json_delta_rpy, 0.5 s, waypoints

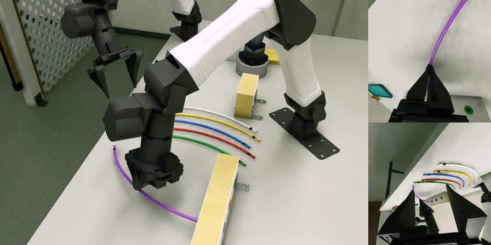R 439 4 880, -9 60 -80, -100 -8 5, 75. L 517 289 841, 25 17 -95, -94 -19 -28, 5. Camera 661 752 1418, -37 -66 -65, -88 48 0

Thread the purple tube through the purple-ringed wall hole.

{"right": {"position": {"x": 0.1, "y": 0.0, "z": 0.1}}, "left": {"position": {"x": -19.6, "y": 47.8, "z": 1.4}, "rotation": {"roll": -0.9, "pitch": -0.4, "yaw": 8.4}, "grip": 0.00}}
